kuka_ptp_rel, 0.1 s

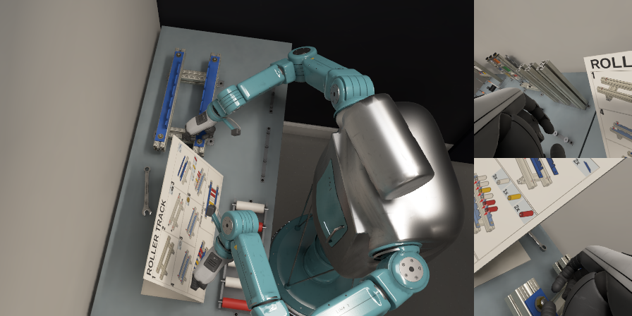R joints 14 52 -17 116 35 -68 30, 466 -332 877, 0 0 -100, 100 4 0, 8, tips 17 31 106, 18 64 108, 6 43 74. L joints 102 27 -94 109 64 -109 122, 493 147 1049, 0 0 -100, -70 -71 0, 9, tips 18 -30 106, 18 -64 108, 6 -44 74. Torso joints 328. Base. Camera 510 421 2365, -10 -41 -91, -99 14 4

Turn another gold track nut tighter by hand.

R: PTP_REL {A1 0.19, A2 -0.05, A3 -0.16, A4 -0.12, A5 0.04, A6 -0.08, A7 -0.14}
R: GRIP(8.0)
L: PTP_REL {A1 -0.01, A2 -0.02, A3 -0.01, A4 -0.06, A5 -0.01, A6 0.02, A7 -0.03}
L: GRIP(9.2)
